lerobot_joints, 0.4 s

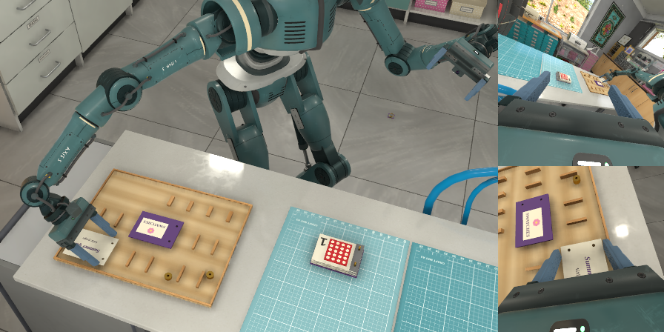R joints 39 86 -116 30 22 81 -130, 228 -717 29, 55 39 -74, 59 -81 2, 79. L joints 24 20 11 106 -80 88 -27, 464 168 287, 23 -97 -7, -92 -24 32, 110. Torso joints 340. Base. Camera 1038 -866 1136, -55 40 -74, 58 81 0
{"right_j1.pos": 39.4, "right_j2.pos": 85.6, "right_j3.pos": -115.5, "right_j4.pos": 29.7, "right_j5.pos": 21.7, "right_j6.pos": 80.8, "right_j7.pos": -130.0, "right_grip.pos": 72, "left_j1.pos": 24.4, "left_j2.pos": 20.1, "left_j3.pos": 11.1, "left_j4.pos": 106.4, "left_j5.pos": -79.6, "left_j6.pos": 87.5, "left_j7.pos": -27.2, "left_grip.pos": 100, "t1.pos": 339.9, "forward.pos": 0.0, "left.pos": 0.0, "turn_left.pos": 0.0}

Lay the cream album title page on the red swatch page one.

{"right_j1.pos": 45.5, "right_j2.pos": 91.7, "right_j3.pos": -111.4, "right_j4.pos": 37.6, "right_j5.pos": 11.4, "right_j6.pos": 77.4, "right_j7.pos": -126.8, "right_grip.pos": 66, "left_j1.pos": 24.4, "left_j2.pos": 20.1, "left_j3.pos": 11.2, "left_j4.pos": 106.4, "left_j5.pos": -79.6, "left_j6.pos": 87.5, "left_j7.pos": -27.2, "left_grip.pos": 100, "t1.pos": 340.0, "forward.pos": 0.0, "left.pos": 0.0, "turn_left.pos": 0.0}
